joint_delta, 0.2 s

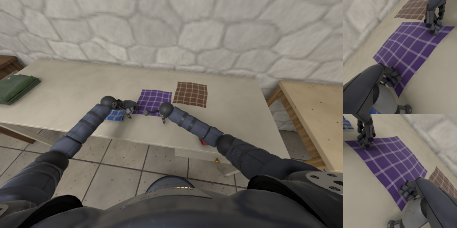R joints 34 8 -56 85 7 -77 51, 546 10 817, -6 0 -100, 100 8 -6, 63, tips 15 8 125, 21 86 125, 4 86 125, -12 85 121, -27 83 111. L joints 34 35 -42 81 49 -56 -5, 594 211 817, -4 3 -100, -85 52 5, 60, tips 15 -10 124, 21 -85 125, 4 -86 125, -12 -83 122, -28 -85 109. Torso joints 753. Base. Head -5 55. Camera 121 -7 1454, 57 -5 -82, -9 -100 0

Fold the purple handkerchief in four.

R484510483539493480519497t500502500i500499500m500498500r500498500l499502498 L469527505551494495524501t500501500i500500500m500502501r500498500l500498500 B500500500
